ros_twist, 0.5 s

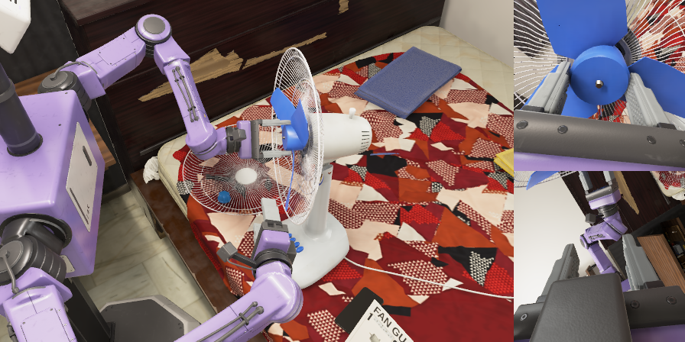R 499 -158 564, 3 98 -21, -32 -19 -93, 56. L 593 155 471, 99 2 -14, -10 -64 -76, 67. Base. Camera 453 -767 1361, 4 68 -73, 99 -13 -6

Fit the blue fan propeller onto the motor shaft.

right_twist: {linear: {x: 0.000, y: 0.000, z: 0.000}, angular: {x: 0.00, y: 0.00, z: 0.00}}
right_gripper: {position: 0.056}
left_twist: {linear: {x: 0.003, y: 0.002, z: 0.000}, angular: {x: 0.44, y: 0.01, z: -0.07}}
left_gripper: {position: 0.057}
cmd_vel: {linear: {x: 0.000, y: 0.000}, angular: {z: 0.000}}
